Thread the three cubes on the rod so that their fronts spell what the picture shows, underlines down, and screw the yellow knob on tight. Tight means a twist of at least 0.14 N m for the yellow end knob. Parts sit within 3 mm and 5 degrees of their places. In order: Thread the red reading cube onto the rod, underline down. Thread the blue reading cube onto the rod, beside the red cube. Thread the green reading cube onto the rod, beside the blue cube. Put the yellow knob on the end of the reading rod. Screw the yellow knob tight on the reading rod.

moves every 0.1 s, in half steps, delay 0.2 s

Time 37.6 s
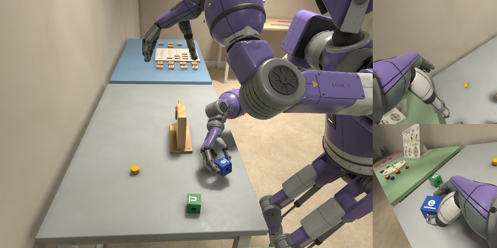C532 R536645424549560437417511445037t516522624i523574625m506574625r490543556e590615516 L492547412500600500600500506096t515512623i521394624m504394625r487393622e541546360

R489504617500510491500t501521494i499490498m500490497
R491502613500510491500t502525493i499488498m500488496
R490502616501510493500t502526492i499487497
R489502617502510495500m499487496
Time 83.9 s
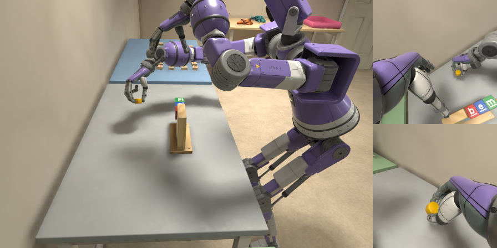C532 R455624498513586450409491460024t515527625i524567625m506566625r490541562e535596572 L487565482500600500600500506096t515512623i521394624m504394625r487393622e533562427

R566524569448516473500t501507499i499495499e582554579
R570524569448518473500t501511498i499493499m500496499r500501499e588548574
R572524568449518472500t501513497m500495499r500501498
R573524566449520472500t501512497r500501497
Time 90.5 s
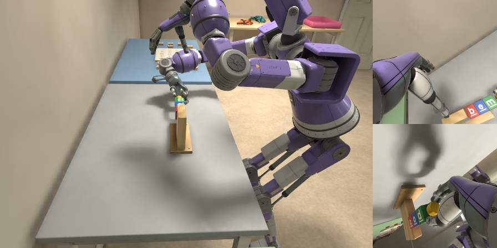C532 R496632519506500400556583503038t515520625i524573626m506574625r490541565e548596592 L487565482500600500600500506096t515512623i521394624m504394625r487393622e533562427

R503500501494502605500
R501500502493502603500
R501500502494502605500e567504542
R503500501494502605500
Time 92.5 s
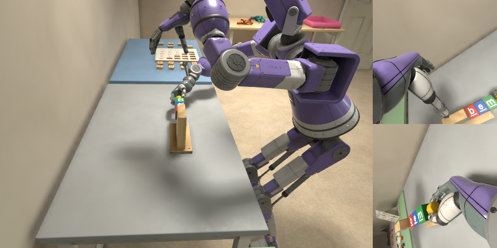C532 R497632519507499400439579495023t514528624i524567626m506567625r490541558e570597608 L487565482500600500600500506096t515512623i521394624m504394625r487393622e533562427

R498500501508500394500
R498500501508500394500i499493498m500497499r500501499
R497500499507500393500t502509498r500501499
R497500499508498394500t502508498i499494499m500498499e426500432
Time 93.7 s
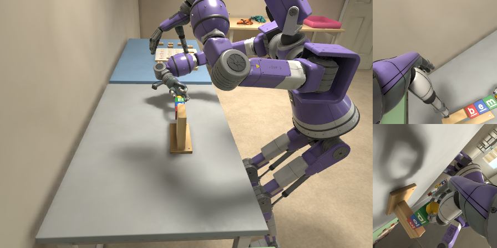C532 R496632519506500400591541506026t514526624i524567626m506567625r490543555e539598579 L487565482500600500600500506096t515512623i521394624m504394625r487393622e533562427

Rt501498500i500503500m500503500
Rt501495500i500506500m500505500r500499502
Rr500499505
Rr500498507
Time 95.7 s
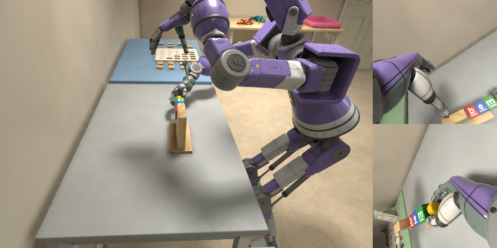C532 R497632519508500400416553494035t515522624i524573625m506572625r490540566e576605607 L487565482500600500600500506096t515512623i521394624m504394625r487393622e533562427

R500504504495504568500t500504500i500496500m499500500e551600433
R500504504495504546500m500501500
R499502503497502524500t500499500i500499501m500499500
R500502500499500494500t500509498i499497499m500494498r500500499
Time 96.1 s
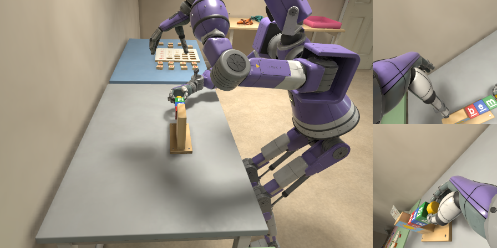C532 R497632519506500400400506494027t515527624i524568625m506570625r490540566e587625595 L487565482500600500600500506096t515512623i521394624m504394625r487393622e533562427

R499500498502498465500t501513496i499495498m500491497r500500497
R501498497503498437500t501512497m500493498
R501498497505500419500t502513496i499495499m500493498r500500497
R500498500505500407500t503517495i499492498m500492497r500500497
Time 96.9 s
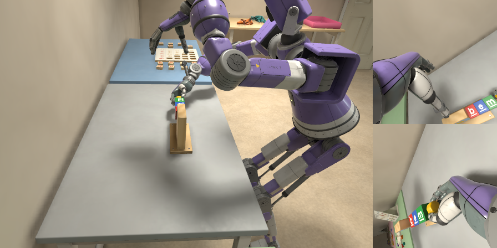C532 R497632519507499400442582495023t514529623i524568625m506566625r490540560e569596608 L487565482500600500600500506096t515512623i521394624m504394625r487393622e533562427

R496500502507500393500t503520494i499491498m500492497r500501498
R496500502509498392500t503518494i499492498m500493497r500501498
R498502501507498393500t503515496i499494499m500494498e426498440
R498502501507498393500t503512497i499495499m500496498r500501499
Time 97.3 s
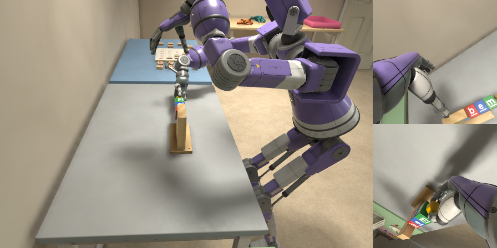C532 R496632519506500400514599500022t514529624i524567625m505566625r490542557e556593601 L487565482500600500600500506096t515512623i521394624m504394625r487393622e533562427

R497502499507500393500t503510497i499496499m501497499r500501499
R497502499506500400500t503509498i499497499m500498499
R499502498503498419500t503508498
R500502500501498445500t502505499i500498500m500498500
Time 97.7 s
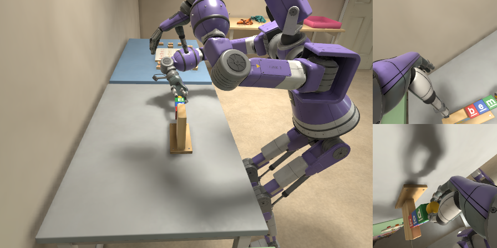C532 R496632519506501400577563505024t514528624i523568625m506566625r490543556e543595586 L487565482500600500600500506096t515512623i521394624m504394625r487393622e533562427

R500502500500500470500t500501500i500499500m500499500
Rt500499500i500501500m500501500
R502502499498500496500t500499500
Rt501498500i500502500m500502500
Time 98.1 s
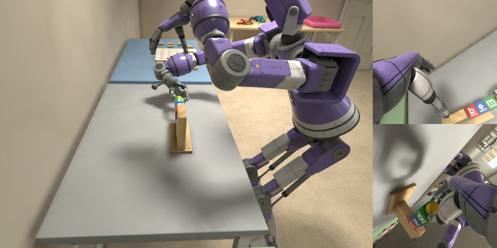C532 R496632519506501400591542506026t514527624i523569625m506567625r490543556e539597579 L487565482500600500600500506096t515512623i521394624m504394625r487393622e533562427

Rt501498500i500503500m500503500
Rt501494500i500504500m500505500r500499503
Ri500502500r500498506
Ri500501500r500498508
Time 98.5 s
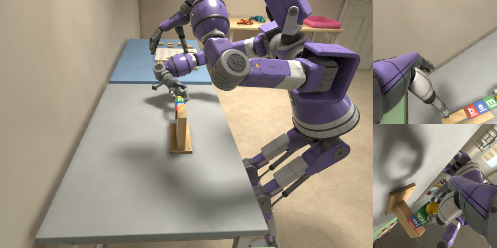C532 R496632519506500400591541506032t514524624i523572625m506571625r490543556e539597578 L487565482500600500600500506096t515512623i521394624m504394625r487393622e533562427

R499500498499500507500r500498506
R500500500499500528500r500499504
R500500500497500554500m501500500r500500502e526482554
R501500502494500580500
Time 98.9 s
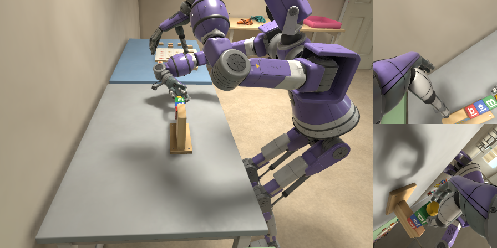C532 R496632519506500400587548506037t514520624i523573625m506573625r490540564e540597581 L487565482500600500600500506096t515512623i521394624m504394625r487393622e533562427

R501500502494500600500r500500501
R501498502493502607500
R501498502494502609500e572490573
R501498502494502609500
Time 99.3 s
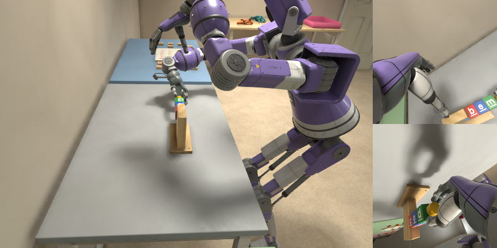C532 R496633519507499400541591502038t514520624i523573625m507573625r490540566e550594596 L487565482500600500600500506096t515512623i521394624m504394625r487393622e533562427

R501498502493500607500
R503500501493500607500
R503500501493502607500
R502500499493502603500
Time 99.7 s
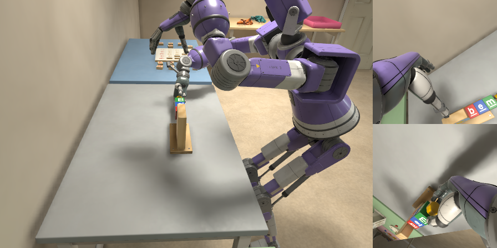C532 R496632519507500400465594497038t514520624i523573625m507573625r490540566e565594607 L487565482500600500600500506096t515512623i521394624m504394625r487393622e533562427

R502500499492500601500t501503500i500497500m500497500
R499502498492500597500t501505500i500496500m500495500
R498504501492502592500i500496500
R497504504493504581500t500504500i500496500m499500500e561616436
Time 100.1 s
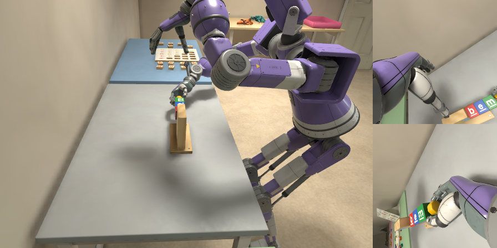C532 R497632518508500400412547493033t515522624i523570625m507571625r490540566e577607607 L487565482500600500600500506096t515512623i521394624m504394625r487393622e533562427

R500504504494504566500t500504500m500501500
R500502504495502543500t500505499m500496499r500500499
R501504502t501515496i499493498m500490497r500500497
R500502500500500487500t502524491i499488496m499486495
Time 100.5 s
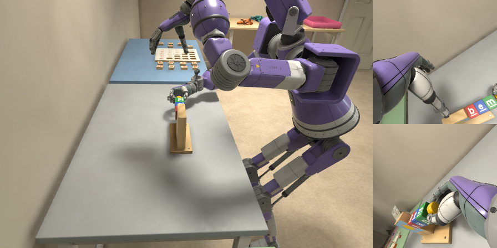C532 R497632519507500400400502493027t515527624i524568625m506570625r490540566e587626595 L487565482500600500600500506096t515512623i521394624m504394625r487393622e533562427

R499500498501500459500t501518494i499490497m499490496r500500497
R501500497504498435500t501520493i499489497m499488496r500500497
R501500497506498416500t501520494
R502500499507500406500r500500497
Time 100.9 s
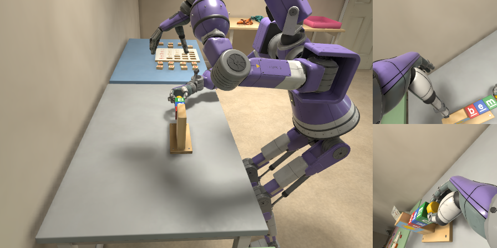C532 R497632519507499400403525493022t516529623i524566625m506567624r490540562e582617602 L487565482500600500600500506096t515512623i521394624m504394625r487393622e533562427

R501500502508500403500t501522493m500488496r500501497
R501500502507500401500t501518495i498491498m500489497
R500502500508500394500t500515495i498492498m500490497r500501498
R500502500508500394500t500513496i498493498m500491497r500501498e437470474
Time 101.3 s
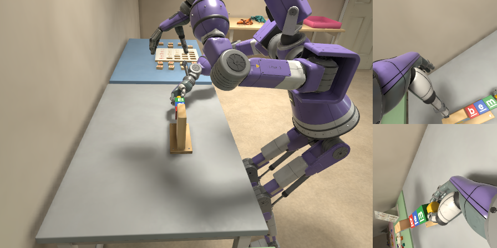C532 R496632519507499400441581495022t516529624i524566625m506567625r490541558e569596609 L487565482500600500600500506096t515512623i521394624m504394625r487393622e533562427

R500500500509500392500t499510497i499495499m500493498
R500500500507498393500t499509498i499496499m500495498r500501499
R500500500506498391500r500501499
R502500499507498393500t499509498
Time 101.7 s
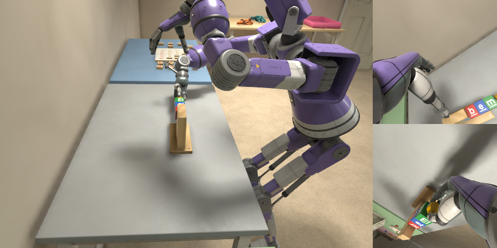C532 R496632519506499400513599500023t516528624i524566625m506567625r490542556e556592601 L487565482500600500600500506096t515512623i521394624m504394625r487393622e533562427

R502500499508498394500i499497499e432506423
R502498499505498402500
R500498500505498423500
R502498499502498447500t500505499i500498499m500497499
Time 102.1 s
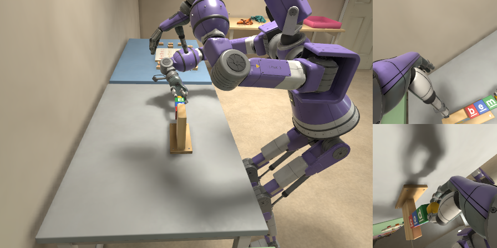C532 R496633518506500400582557505024t515528624i523566625m506567625r490543556e542594586 L487565482500600500600500506096t515512623i521394624m504394625r487393622e533562427

R502498499501500472500t500501500i500499500m500499500
Rt499499500i499500500m500501500
R500500500499500498500t499498500i500501500
R500500500t499497500i500501500m500502500
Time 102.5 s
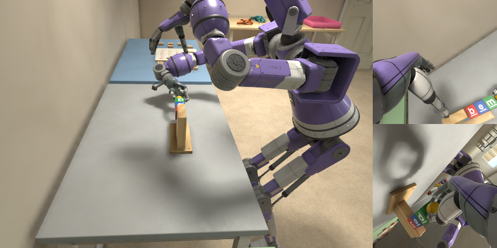C532 R496632519506500400591541505026t516527624i524567625m506568625r490543556e539596579 L487565482500600500600500506096t515512623i521394624m504394625r487393622e533562427

Rt500497500i500502500m500502500
Rt500495500i500505500m500504500r500499503
Ri500505500r500498506
Ri500503500r500497507
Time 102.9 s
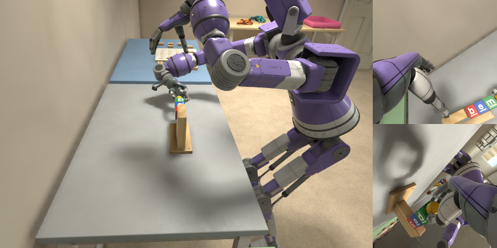C532 R496632518506499400591541505032t515523624i524570625m506571625r490543556e538596578 L487565482500600500600500506096t515512623i521394624m504394625r487393622e533562427

R500500500500500509500r500499506
R500500500499500528500r500500504
R500500500497500551500r500500503
R501500502496500579500e542478573
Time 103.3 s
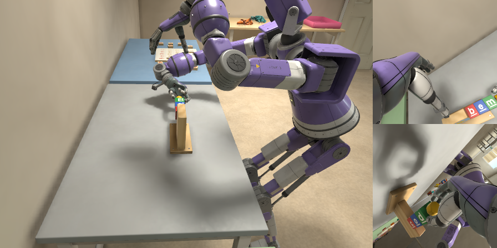C532 R496632518506499400587548505037t515521624i524573625m506573625r490540564e540596581 L487565482500600500600500506096t515512623i521394624m504394625r487393622e533562427

R501500502495500598500
R501498502494500605500
R503498501494502605500
R503498501494502605500e572494564
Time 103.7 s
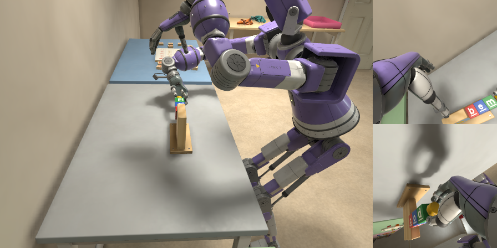C532 R496633518507500400541591502037t515521624i524573625m506573625r490540566e550592596 L487565482500600500600500506096t515512623i521394624m504394625r487393622e533562427

R501500502494500605500
R501500502493500607500
R501500502492502606500
R503500501492502601500
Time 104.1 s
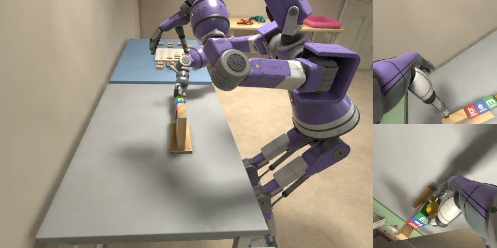C532 R496632518507500400468595498037t515521624i524573625m506573625r490540566e564593607 L487565482500600500600500506096t515512623i521394624m504394625r487393622e533562427

R502502499492500597500t500503500i500497500m500497500
R499504498493500594500t500505500i500495500m500495500
R499504498492502592500m500495500
R499504503493504578500t500504500i500495500m501500500
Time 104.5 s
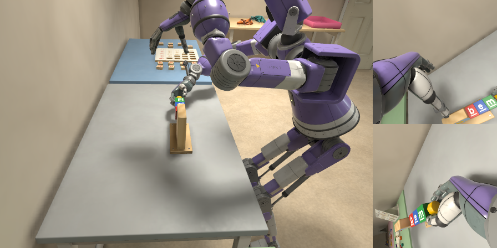C532 R497632518508500400414551493033t515523624i524571625m506571625r490540566e576605607 L487565482500600500600500506096t515512623i521394624m504394625r487393622e533562427

R500504504494504562500t500501500i500499500m500499499
R500504504494502541500t501511498i499495499m500493498r500500499e530562453
R501504502497502520500t502522493i498489497m499487496r500500497
R500502500499500489500t503529489i498485495m499485494
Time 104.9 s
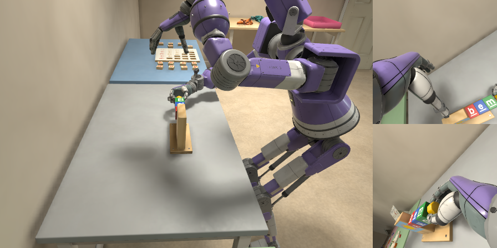C532 R497632518507500400401508493026t515527624i524567625m506569625r490540566e586624597 L487565482500600500600500506096t515512623i521394624m504394625r487393622e533562427

R499500498501500459500t501525491i499487496m500488496r500500497
R499500498504498435500t500522492m500488496r500500497
R499502498506498420500t500520493i499489497m500489496
R500502500506500411500t501517495i498492498m500490497r500500497
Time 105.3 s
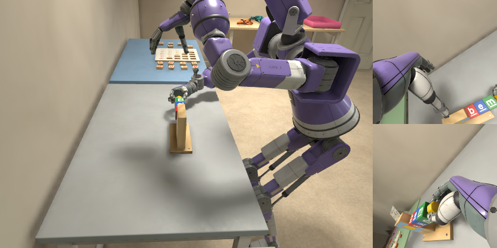C532 R497632518507499400405530493022t515529624i524565625m506567625r490540562e581614604 L487565482500600500600500506096t515512623i521394624m504394625r487393622e533562427

R501502502507500406500t501514496i498494499m500492498r500501497
R501502502508500403500t501511497i499496499m500494498
R500502500508500399500t501509498i499496499m499494498r500501498
R500502500509500396500t500507498i499497499m499495498r500501498
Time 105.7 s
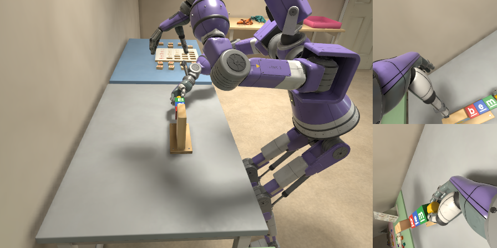C532 R496632518506499400442581495023t515528624i524566625m507567625r490541558e568594609 L487565482500600500600500506096t515512623i521394624m504394625r487393622e533562427

R500502500508498394500e433482463
R500500500507498393500t500509498m500496499r500501499
R500500500508498394500t501513497i499496499m500495499r500501499
R500500500508498394500t502517496i499494499m500493498
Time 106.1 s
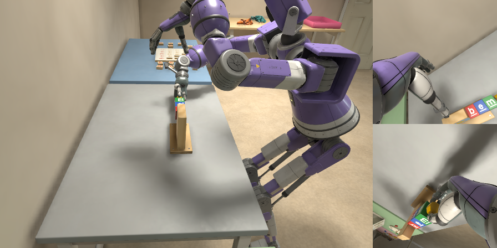C532 R496632518506499400513599500024t515527624i524566625m506566625r490542556e555591601 L487565482500600500600500506096t515512623i521394624m504394625r487393622e533562427

R502500499507500397500t502516496
R502500499505500402500t502514496
R502500499503498419500t501511497m500493498e454514425
R500500500503498444500t500507498i500497499m500496499
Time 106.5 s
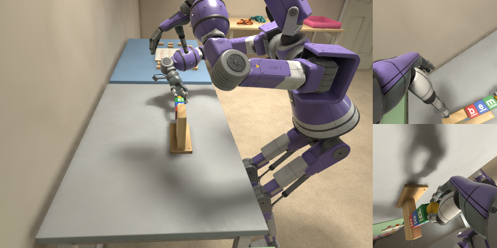C532 R496633518506500400577564504023t515528624i524566625m506567625r490543556e542593587 L487565482500600500600500506096t515512623i521394624m504394625r487393622e533562427

R500498500502500470500t500502500i500499500m500499500
Rt500499500i500501500m500501500
R500500500499500498500t500499500i499502500m500501500
Rt500498500i499502500m500502500
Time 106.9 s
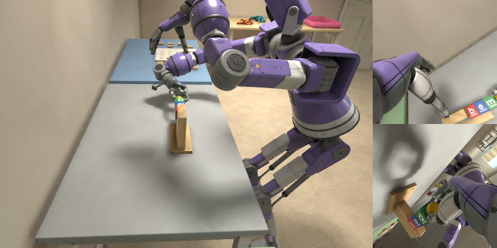C532 R496633518506500400591541506026t515526624i524567626m506568626r490543556e538595579 L487565482500600500600500506096t515512623i521394624m504394625r487393622e533562427

Rt500498500i500502500m500503500
R500500500500500500500t500495500i500506500m500505500r500499503
Ri500505500r500499505
Rr500499505
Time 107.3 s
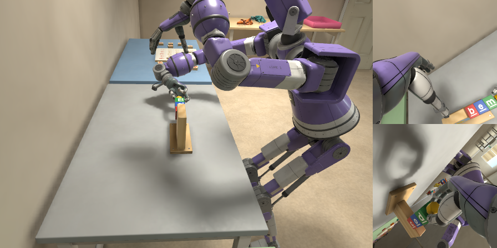C532 R496632518506500400591541506032t515524624i524570626m506571626r490542556e538595578 L487565482500600500600500506096t515512623i521394624m504394625r487393622e533562427

R500500500499500507500r500499506
R500500500500500525500r500499505
R500500500496500549500r500499504
R501498502495500577500
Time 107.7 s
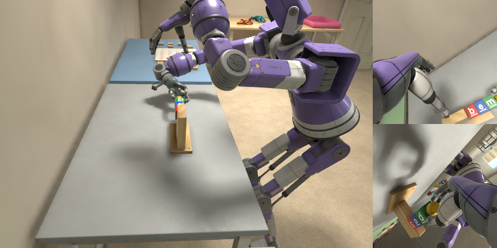C532 R496633518506500400588548506038t515521624i523574626m506574626r490541564e539594580 L487565482500600500600500506096t515512623i521394624m504394625r487393622e533562427

R503500501494500596500r500500501
R501498502494502605500e567480585
R501500502493502607500
R501498502493502607500
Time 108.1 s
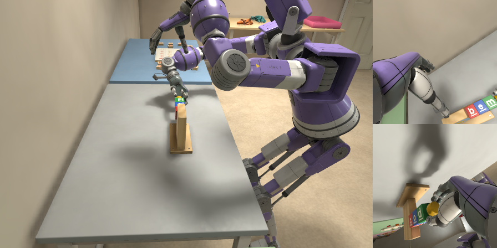C532 R496632518506499400543590502038t515521624i523574626m506574626r490540566e549591596 L487565482500600500600500506096t515512623i521394624m504394625r487393622e533562427

R503500501493500607500
R503500501493500607500
R503500501492502606500e561516531
R503502501494502600500
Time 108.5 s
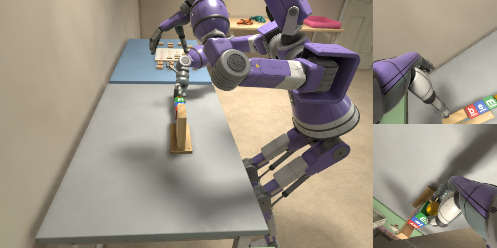C532 R496632518507499400468595497038t515521624i523574626m506574626r490540566e563592607 L487565482500600500600500506096t515512623i521394624m504394625r487393622e533562427

R500502500494502596500t500502500i500497500m500497500
R501504497493502594500t500505500i500494500m500494500
R500504500493502590500
R499504503493502581500t500504500i500495500m500498500
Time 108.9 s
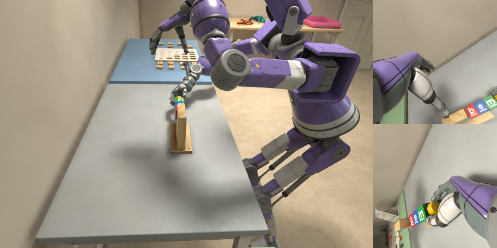C532 R497632518508500400414551493033t515522624i523571626m506571626r490540566e575603608 L487565482500600500600500506096t515512623i521394624m504394625r487393622e533562427

R500504504494502566500t500501500i500498500m500498499
R502504504495502547500t501511497i499494498m500493497r500500499
R501504502496502527500t502520494i499490497m499489496r500500497
R500502500498500496500t502522493i499488496m499489496
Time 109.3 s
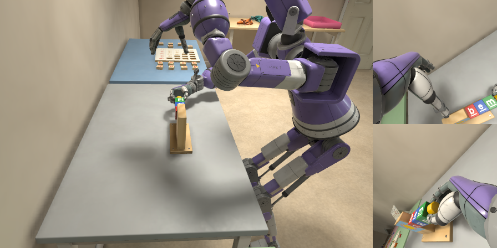C532 R497632518507501400400505493026t515526624i523567626m506568625r490540565e585624597 L487565482500600500600500506096t515512623i521394624m504394625r487393622e533562427

R500500500500500466500t501518495r500500497
R499500498503500442500t500513497i499491498m500493498r500500497
R501500497504500426500e439382568
R502500499506500416500i498493498m501494498r500500497
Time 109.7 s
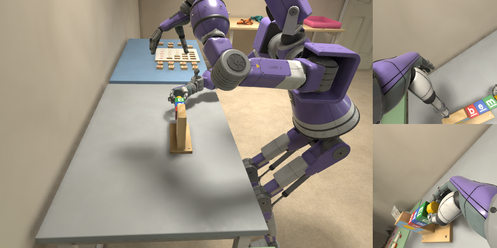C532 R497632518507500400403523493023t515528624i524566625m506566625r490541562e582617601 L487565482500600500600500506096t515512623i521394624m504394625r487393622e533562427

R501500502506500411500t502513497
R501500502506500413500t502511497m500495498r500501497
R501500502509500405500t502509498i499494499m500496499
R500500500508498399500m500495499r500501498
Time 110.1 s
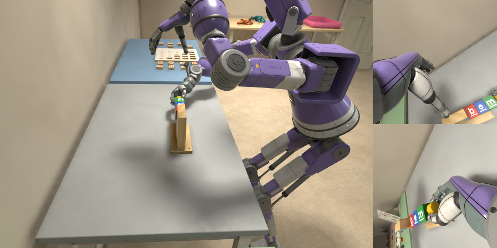C532 R497632518506499400433574495024t514528624i524566625m506567625r490541558e569595609 L487565482500600500600500506096t515512623i521394624m504394625r487393622e533562427

R498500501508498394500r500501499
R498500501509500392500t501510497i499493498r500501499
R498500501509500392500t501511497r500501499
R500500500505500393500t501510497i499494498e429498438
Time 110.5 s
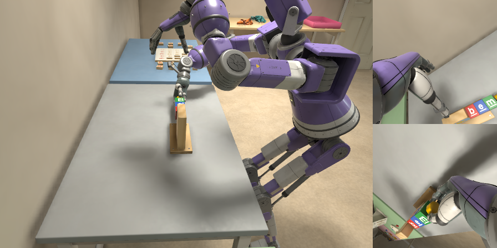C532 R496632518506500400501600500024t515527624i524566625m507566625r490542556e557590603 L487565482500600500600500506096t515512623i521394624m504394625r487393622e533562427

R500500500505500393500t502510498i499495499
R497500499506498395500m500496499
R498500501505498407500t502511497
R500500500504498430500
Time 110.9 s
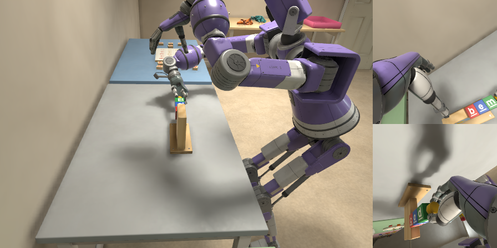C532 R496632518506500400570571504024t515527624i524566625m507566625r490543556e543591589 L487565482500600500600500506096t515512623i521394624m504394625r487393622e533562427

R500500500502500456500t501504499i500497499m500497499
R500500500500500478500t500499500i500499500m500499500
Rt500498500i500501500m500501500
R500500500499500498500t500498500i499502500m500502500
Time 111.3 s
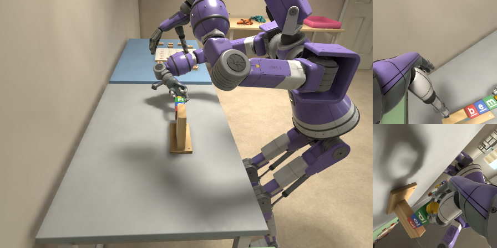C532 R496632518506500400591542506026t515526624i524567626m507567626r490543556e538594579 L487565482500600500600500506096t515512623i521394624m504394625r487393622e533562427

Rt500498500m500502499
Rt500497500i500503499m500503499
Rt500496501i500505500m500505500r500498504
Rt500497500r500499505
Rr500500506
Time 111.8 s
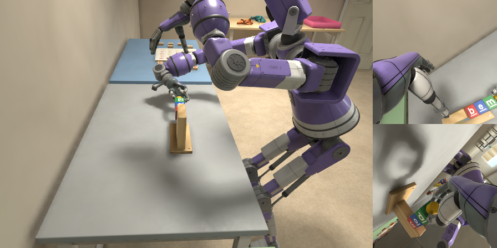C532 R496632518506499400591541506032t515523624i524570625m507570625r490543556e538595578 L487565482500600500600500506096t515512623i521394624m504394625r487393622e533562427

R500500500500500513500r500499506
R500500500498500535500
R500500500496500561500r500499503e532476560
R501500502495500586500r500500502
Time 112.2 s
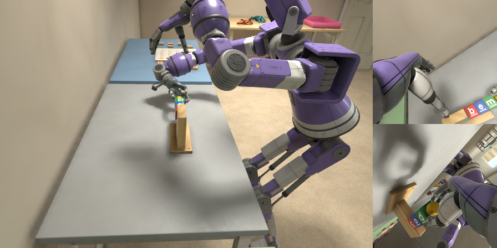C532 R496632518506500400588547505037t514521624i523574626m507574626r490541563e539594582 L487565482500600500600500506096t515512623i521394624m504394625r487393622e533562427

R501500502494500600500r500500501
R501498502494502609500
R503500501495502607500e570490569
R503498501493500607500
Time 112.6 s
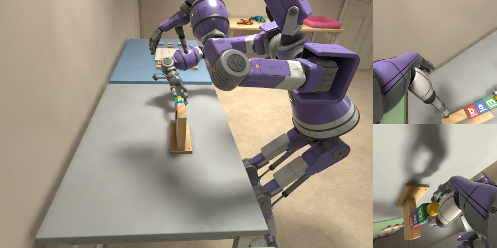C532 R496633518507499400544590502037t514521624i523574626m507574626r490540566e550590597 L487565482500600500600500506096t515512623i521394624m504394625r487393622e533562427

R501498502492500606500
R501500502493502607500
R501500502492502606500
R503500501494502600500
